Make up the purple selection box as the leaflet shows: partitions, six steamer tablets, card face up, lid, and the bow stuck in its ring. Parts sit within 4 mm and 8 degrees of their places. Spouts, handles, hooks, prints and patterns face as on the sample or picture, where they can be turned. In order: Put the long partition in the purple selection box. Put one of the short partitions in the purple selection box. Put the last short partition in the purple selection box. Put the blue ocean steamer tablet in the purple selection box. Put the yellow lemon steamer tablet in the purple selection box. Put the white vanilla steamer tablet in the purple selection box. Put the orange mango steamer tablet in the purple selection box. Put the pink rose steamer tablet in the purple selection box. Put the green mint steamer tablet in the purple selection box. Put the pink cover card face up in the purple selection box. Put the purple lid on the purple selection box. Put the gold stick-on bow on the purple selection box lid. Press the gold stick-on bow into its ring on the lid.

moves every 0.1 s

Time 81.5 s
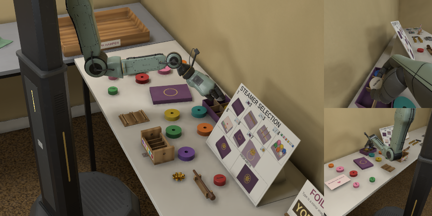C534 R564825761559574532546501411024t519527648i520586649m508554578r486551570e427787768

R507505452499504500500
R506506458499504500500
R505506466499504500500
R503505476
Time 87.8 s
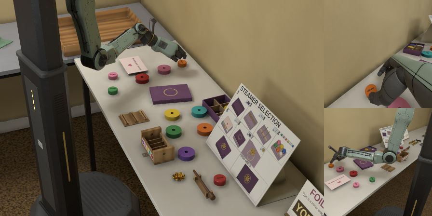C534 R520829866542574552578500437038t520517648i519595650m508552589r487548579e423787780

R511514512
R513520515501499500500
R511523512
R506522507
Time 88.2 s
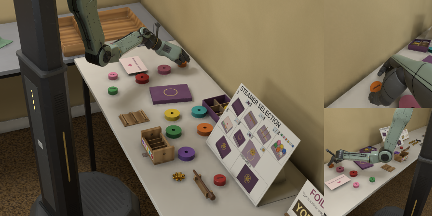C534 R525837872542574553578500438038t520517648i519595650m508552589r487548579e428785787

R502518502
R500512501
R500506500
hold
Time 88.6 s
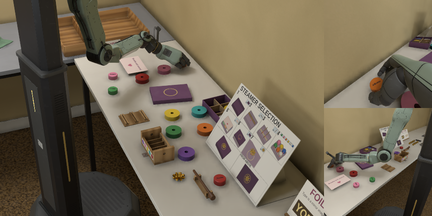C534 R525842872542574553578500438038t520517648i519595650m508552589r487548579e429785788

hold
Rt500502500i500499500
Rt500505500i500495500
Rt500509500i500492500
Rt499511500i500489500
Rt500501500i500498500
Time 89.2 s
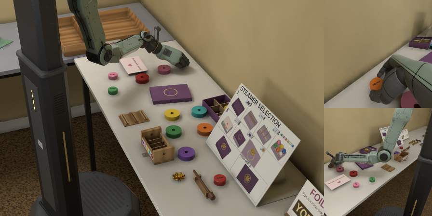C534 R525842872542574553578500438027t520524649i520588650m508552589r487548579e429785788

Rt500504499i501495499m500500497r500500497
Rt501504499m500499496r500500496
Rt500506499i500495499
Rm500500496r500500497
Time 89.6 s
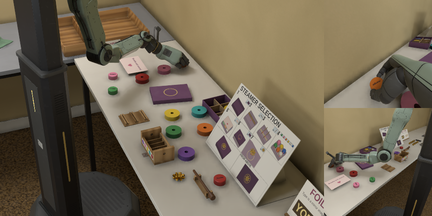C534 R525842872542574553578500438023t520526648i520586649m508551586r487548576e429785788

Ri500495500m500500496r500500497
Rm500500496r500500497
R500499500m500500496r500500497
R500494500t501505499i501495499r500501497
